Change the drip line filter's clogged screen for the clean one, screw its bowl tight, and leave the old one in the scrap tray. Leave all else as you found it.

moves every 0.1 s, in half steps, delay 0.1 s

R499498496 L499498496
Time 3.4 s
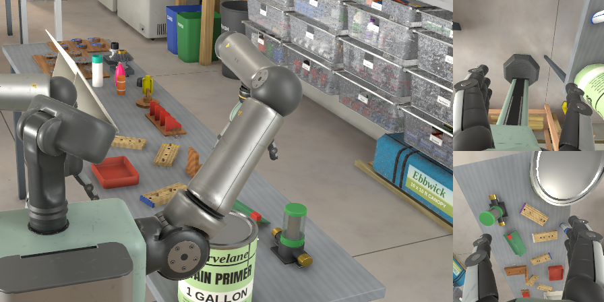C524 R526684640499600500407499463126t500425645i523574647m500574647r477574647e533614565 L423700595500600500593500537126t500576645i523426647m500426647r477426647e364618546

Li500498499r500498499
Li500490495r500490495
Li500483491r500483491
Li500478487r500478487
Li500484490r500484490
Li500489492r500489492
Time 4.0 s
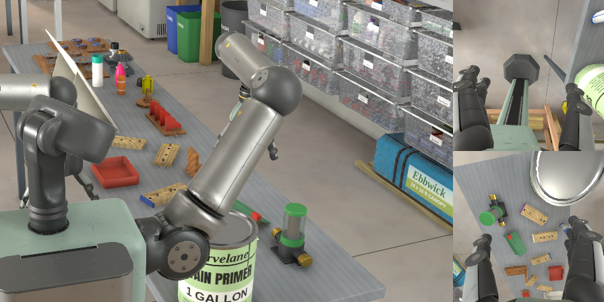C524 R526684640499600500407499463126t500425645i523574647m500574647r477574647e533614565 L423700595500600500593500537126t500576645i523412639m500426647r477412639e364618546

Li500493494r500493494
Li500494496r500494496
hold
R499494496 L499496498
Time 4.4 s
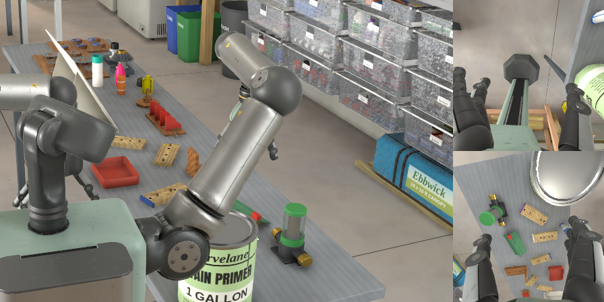C524 R526684640499600500407499463126t500425645i523574647m500574647r477574647e533614565 L423700595500600500593500537126t500576645i523400631m500426647r477400631e364618546

R499488496e498492505 L499490498e503492503
R499480496e499482504 L499480496e501482504
R499470496e499472504 L499472496e501472502
R499462496e499464504 L499464496e501464502
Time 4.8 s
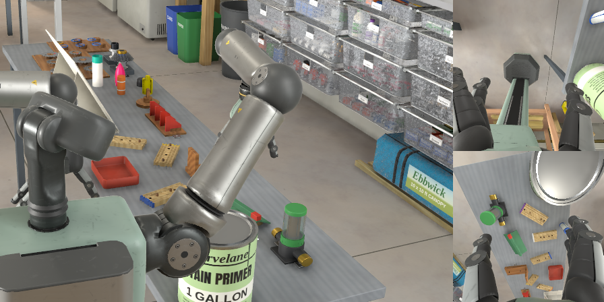C524 R526682640499600500407499463126t500425645i523574647m500574647r477574647e533612565 L423698596500600500593500537126t500576645i523398629m500426647r477398629e365616546

R499454496e498458505 L499456496e503458501
R499448496e493454504 L499448496e504456499
R499446498e491454505 L499446496e506456498
R497450497e493456504 L499450496e504458499
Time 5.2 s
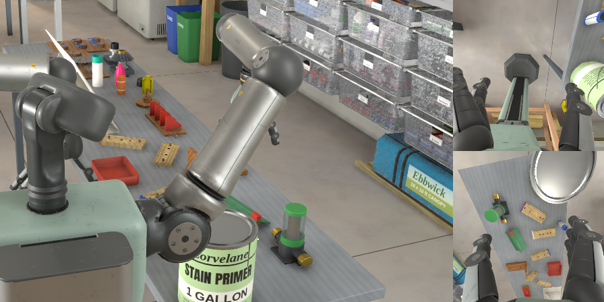C524 R526672640499600500407499463126t500425645i523574647m500574647r477574647e532603565 L423689595500600500593500537126t500576645i523398629m500426647r477398629e365606545

R497456497e496460506 L497456499e503460501
R499458496e498460505 L497458499e503460501
R499460498e499460504 L499460496e503460503
R499456496e499460504 L499458496e503460503
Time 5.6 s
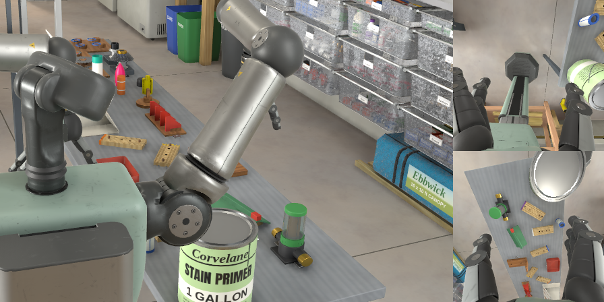C524 R526662640500600500407499463126t500425645i523574647m500574647r477574647e532593565 L423679596500600500593500537126t500576645i523398629m500426647r477398629e365597545

R499454496e498460505 L499456496e503460501
R499456496e498460505 L499458496e503460501
R499460496e499462504 L499460496e501462504
R499458496e499460504 L499458496e503460503
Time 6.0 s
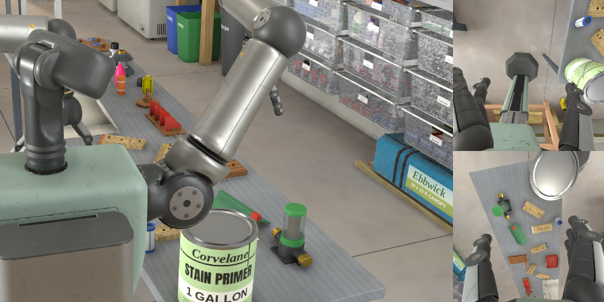C524 R526653640499600500407499463126t500425645i523574647m500574647r477574647e532584565 L423670595500600500593500537126t500576645i523398629m500426647r477398629e365588545

R497454497e498458505 L499456496e503458501
R499456496e498458505 L499458496e503460503
R499458496e498460505 L499460496e503460503
R499458496e498460505 L499458496e503460501
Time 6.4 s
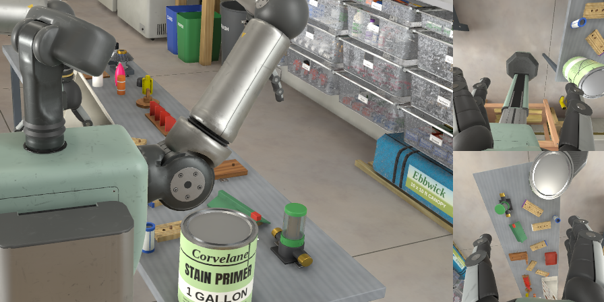C524 R526644640499600500407499463126t500425645i523574647m500574647r477574647e532575565 L423661595500600500593500537126t500576645i523398629m500426647r477398629e365579545

R499456496e498460505 L499456496e503460501
R499458496e499460504 L499458496e503462503
R497458497e498460505 L499458496e503460503
R499456496e498460505 L499458496e503460503
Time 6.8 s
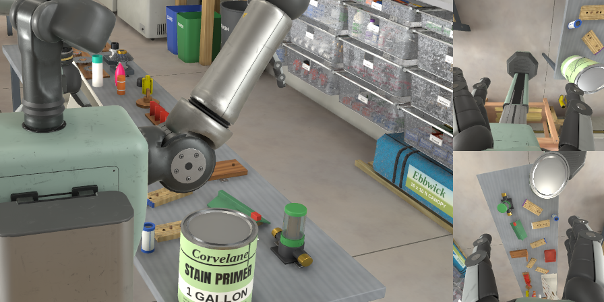C524 R526635640499600500407499463126t500425645i523574647m500574647r477574647e532566565 L423652595500600500593500537126t500576645i523398629m500426647r477398629e365570545

R499456496e498460505 L499458496e503460501
R499456496e498460505 L499458496e503460501
R499456496e498460505 L499456496e503460501
R498462494e501462504 L497462497e501464504
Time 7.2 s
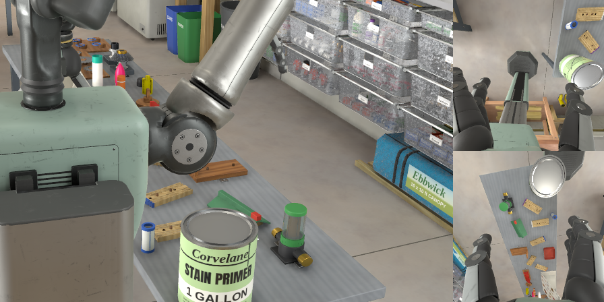C524 R526626640499600500407499463126t500425645i523574647m500574647r477574647e532557565 L423643595500600500593500537126t500576645i523398629m500426647r477398629e365561545

R498470494e506466504 L497472497e501466508
R499480496e504478505 L499482496e500478506
Re500490506 L501490496e501490504
hold
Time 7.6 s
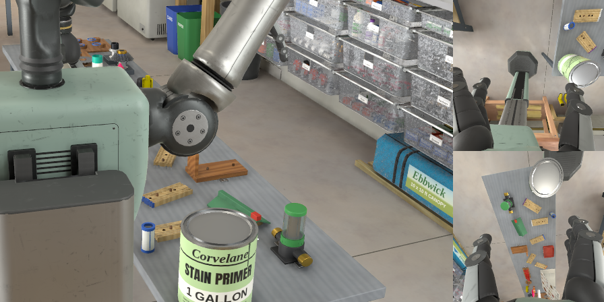C524 R526620640499600500407499463126t500425645i523574647m500574647r477574647e533550565 L423636595500600500593500537126t500576645i523398629m500426647r477398629e364553546

hold
hold
hold
B501501498
B503503494
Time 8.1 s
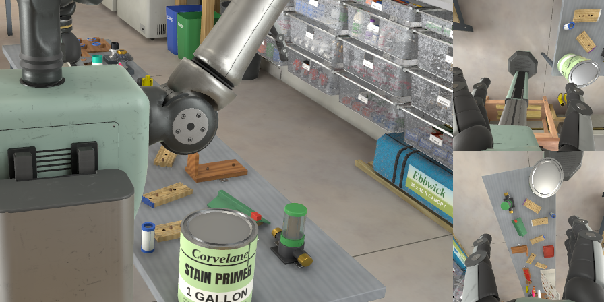C524 R526620640499600500407499463126t500425645i523574647m500574647r477574647e533549565 L423636595500600500593500537126t500576645i523398629m500426647r477398629e364553546

B506506488
B509509482
B512511476
B515514471
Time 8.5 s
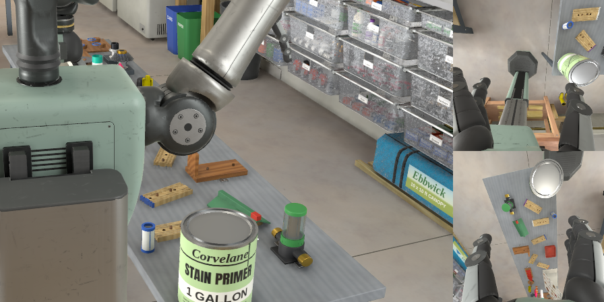C524 R528620638499600500406499466126t500425645i523574647m500574647r477574647e532549563 L424636597500600500594500534126t500576645i523398629m500426647r477398629e363553550

B518517466
B520519461
B523521455
B526523450
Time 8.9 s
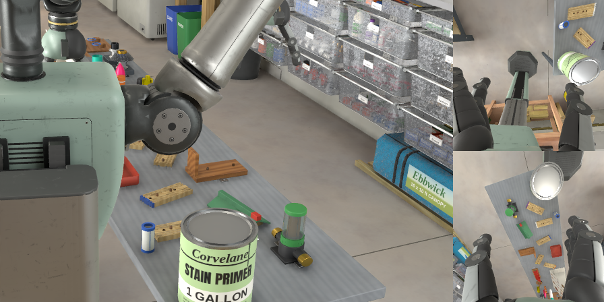C524 R533620634499600500403499476126t500425645i523574647m500574647r477574647e530549558 L425636603500600500597500524126t500576645i523398629m500426647r477398629e360553562

B528525446
B530526442
B533528437
L497498499 B535530434
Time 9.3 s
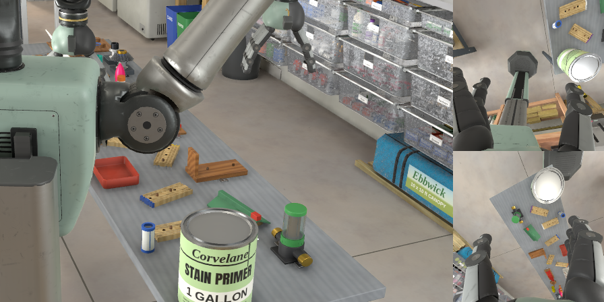C524 R540620624499600500400499492126t500425645i523574647m500574647r477574647e525549550 L429636612500600500600500508126t500576645i523398629m500426647r477398629e358553582

B536532431
B538533427
B540535424
B541536421
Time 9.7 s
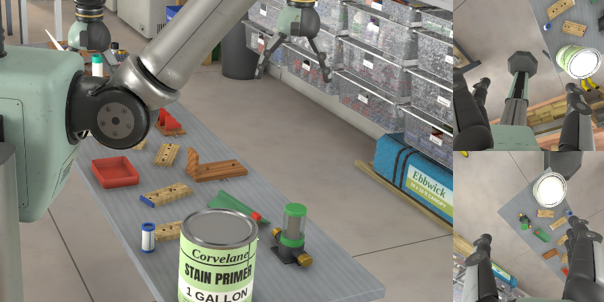C524 R547620611499600500401499513126t500425645i523574647m500574647r477574647e516549542 L435636623500600500599500487126t500576645i523398629m500426647r477398629e360553608

B542536420
B544536418
B545537416
B545538415
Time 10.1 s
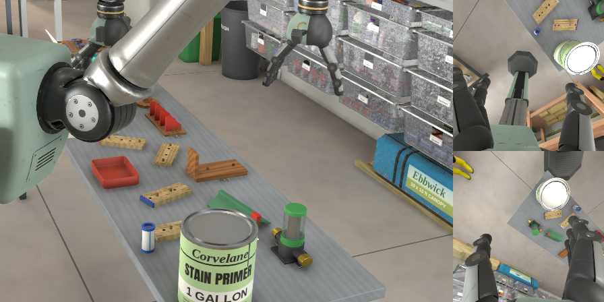C524 R551619594500600500407499537126t500425645i523574647m500574647r477574647e505549535 L446636633500600500593500463126t500576645i523398629m500426647r477398629e369553637

B545538415
B545538415
B544538416
B545538415
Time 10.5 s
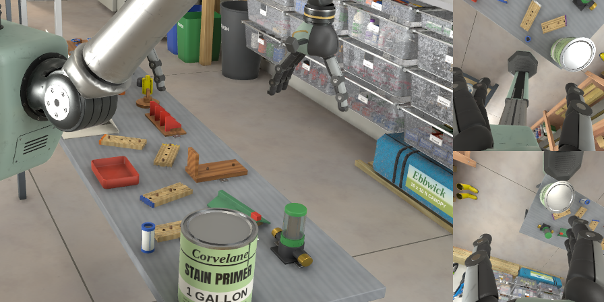C524 R551620576500600500420499560126t500425645i523574647m500574647r477574647e491550530 L459636640500600500580500440126t500576645i523398629m500426647r477398629e386553664

B544537416
R498498501 B544537418
B542536420
B542536421
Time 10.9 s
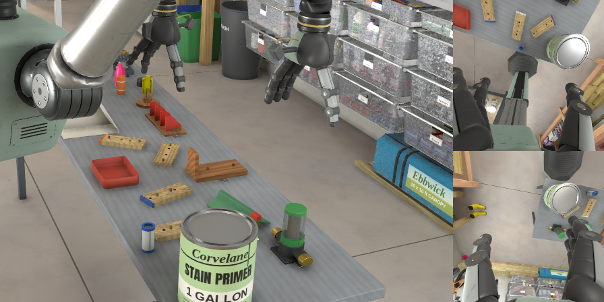C524 R547620559500600501437499578126t500425645i523574647m500574647r477574647e477550530 L474636644500600500562500422126t500576645i523398629m500426647r477398629e409553685

B539534425
B538533428
B537532429
B534530434
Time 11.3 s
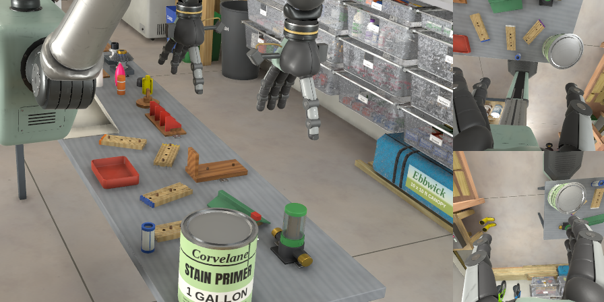C524 R539619545500600501457499590126t500425645i523574647m500574647r477574647e464549532 L488636644500600500542500409126t500576645i523398629m500426647r477398629e434553699

B532529437
B530527441
B528525446
B526523451
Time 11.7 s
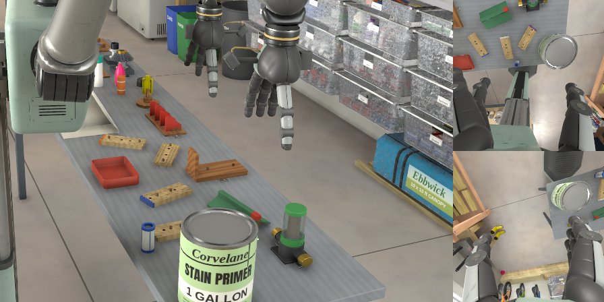C524 R530620534500600501476499597126t500425645i523574647m500574647r477574647e454549536 L499636642500600500524500403126t500576645i523398629m500426647r477398629e457553706

B523521456
B521519460
B518516465
B514513471
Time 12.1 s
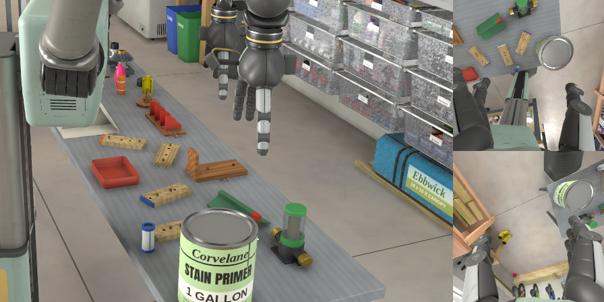C524 R522620528500600501489499599126t500425645i523574647m500574647r477574647e447549541 L507636639500600500511500401126t500576645i523398629m500426647r477398629e474553708

B511511477
B509509482
B506506488
B503503494
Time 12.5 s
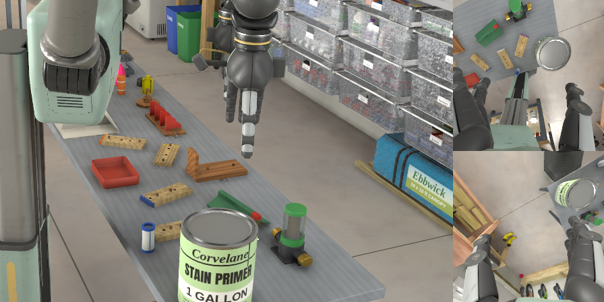C524 R518620525500600501497499600126t500425645i523574647m500574647r477574647e444549543 L510636637500600500503500400126t500576645i523398629m500426647r477398629e483553709

hold
hold
hold
hold
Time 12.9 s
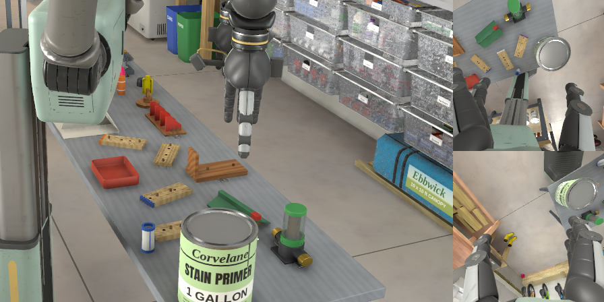C524 R517620525500600501498499600126t500425645i523574647m500574647r477574647e443549544 L511636636500600500502500400126t500576645i523398629m500426647r477398629e485553709

Re503490516
Re502482525
R501502508502502499500t500503500i500497500m500497500r500497500e502486518 L499502509500496500500t500497500m500503500
R505512513508508497500t500506500i500494500m500494500r500494500e501502497 L502508518500490500500t500494500m500507500
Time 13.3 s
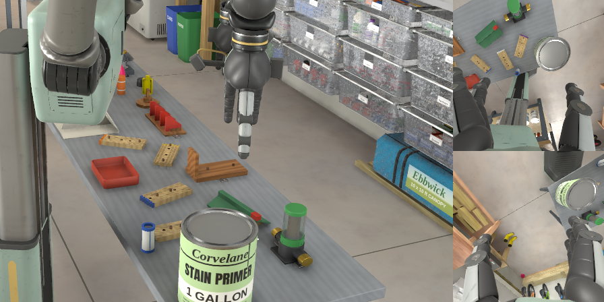C524 R517620524500600501498499600126t500425645i523574647m500574647r477574647e443547547 L511636636500600500502500400126t500576645i523398629m500426647r477398629e485553709

R514530523515518493500t500509500i500491500m500491500r500491500e497526465 L507520533500480500500t500490500m500510500
R526552533523530488500t500511500i500490500m500490500r500490500 L516534554502466499500t500489500m500511500e508508537
R534568543530538483500t500510500i500489500m500489500r500489500 L524544570502456499500t500490500m500511500e510510547
R536576551533542478500t500508500i500489500m500489500r500489500 L525550580502450499500t500492500m500511500e520524559
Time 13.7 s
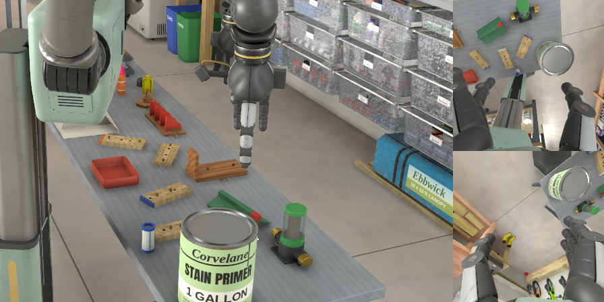C524 R521627530505599511511488599114t500433645i523564647m500564647r477564647e441552540 L513641644500600500518501402113t500567645i523398629m500436647r477398629e487555714

R538580555531546475500t500506499i500489499m500489499r500489499 L525556586503446501500t500494500m500511500e526536563
R538582557531546473500t500506499i500489499m500489499r500489499 L526556590503446501500t500494500m500511500e523538562
R536572555525542473500t500506500i500496500m500496500r500496500 L526550582503450501500t500494499m500511500
R529558549518534477500t500507499i500496500m500496500r500496500 L521540567502460499500t500493499m500511500
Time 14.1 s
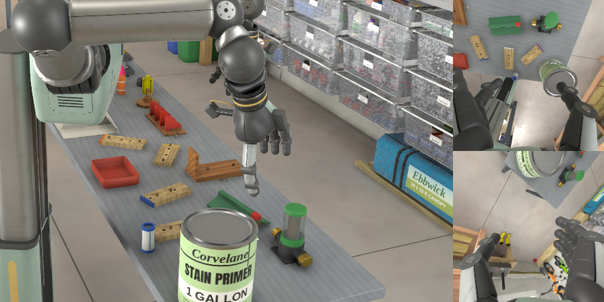C524 R531644541529591529538461584092t500442645i523551646m500551646r477551646e433580518 L520652661499600502554502416092t500558646i523398629m500449647r477398629e491561728

R523548543513528483500t500509499i500497500m500497500r500497500 L515534556500466500500t500492499m500510500
R519544544510524486500t500504500i500494500m500494500r500494500e504572486 L514532554500466500500t500491500m500505500
R520546559505526490500t500498500i500499500m500499500r500499500e527576491 L519538561503462501500t500491500m500504500
R520548571502528495500t500500501i500499500m500499500r500499500e564614495 L522544571503458501500t500491500
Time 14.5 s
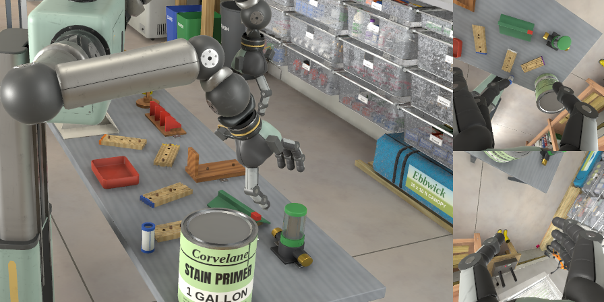C524 R538656552548582530549447569080t500449645i523547646m500547646r477547646e431603510 L525661674498600501576503436073t500551645i523398629m500460647r477398629e493568738

R519542569500524500500t500502500e587632506 L521542567500460500500t500499500
R515528556498516505500t500514500i500494500m500494500r500494500e591604520 L517532551500468500500t500493500i500502502m500517497r500503502
R509516550496510506500t500503500i500501500m500501500r500501500e582556525 L512526542500474500500t500499500i500500499m500501500r500500499
R505516547496510508500t500502500i500501500m500501500r500501500e571516522 L509524539502476499500t500496500m500498500r500499499
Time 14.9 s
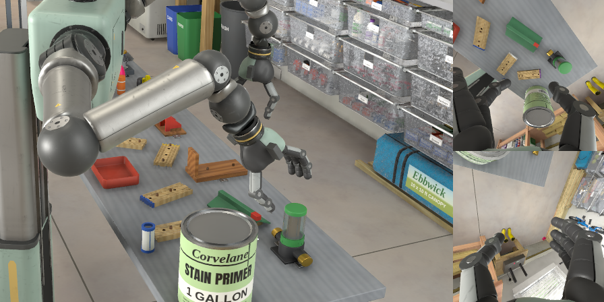C524 R543664566553582522560446559078t500450645i523545646m500545646r477545646e447626511 L530670687496600501592504460063t500545645i523398629m500464647r477398630e494574747

R503516547496512508500e561484517 L507522540502476499500t500497500
R504516549496512508500e561472519 L510524543500474500500i500498498
R507514552497510510500e562468521 L511524545501474502500i500498498
R510516554497510510500e567466528 L513526544501474502500
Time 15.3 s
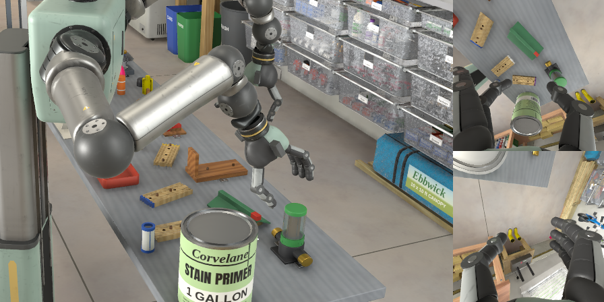C524 R545668576550585515567451556076t500453645i523546646m500546646r477546646e460625515 L533675696496600501598504478060t500541645i523401633m500463647r477397629e494578753

R513520557498512511500e571462535 L516530547500470500500e501512510
R516526579499516515500e593452557 L521540562500460500500i500498498e496530531
R518532597498520518500e612448580 L523550579500450500500e496556546
R519534606496522518500e614450599 L525560586499448503500e498562543
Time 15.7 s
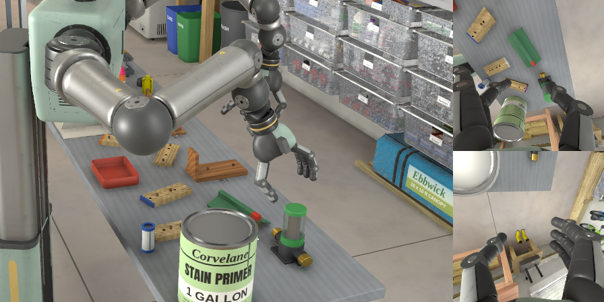C524 R548673589543590510576459549076t500453645i523546646m500546646r477546646e477616524 L537682706495600500600505503060t500540645i523402634m500462647r477397629e493583758

R520536609496522520500e602448609 L524568578498454501500i500498498
R519536606498522520500e588452616 L516582554500468500500
R518536602500522519500e576456624 L506586530502480499500i500497497
R517536600500522519500e563456631 L499574511
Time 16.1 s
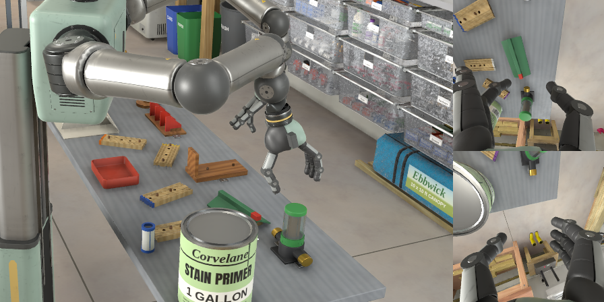C524 R553682612529596501589472537076t500453645i523546646m500546646r477546646e499605546 L543698722493600497593507535060t500540645i523405635m500462647r477397629e493596766

R519536599502522518500e549462633 L496556501i500495496e512542498
R520534601504522518500e541482632 L497530497
R520534601504520518500e534508630 L497510499
R519540599505520520500 Li500496497
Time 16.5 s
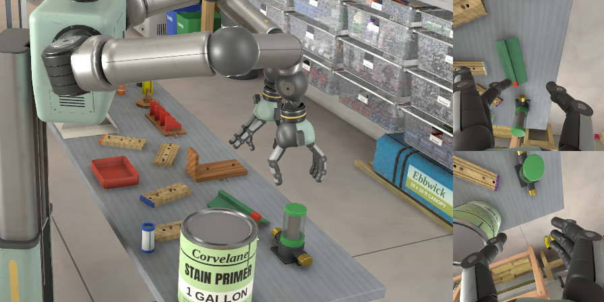C524 R557690634515599497597486520076t500453645i523546646m500546646r477546646e510597575 L543711724494600498592507539060t500540645i523403634m500462647r477397629e495604766

R518546591506520517500 Li500496496
R513560569505516513500
R508568542503510508500
R502568518 L496498495
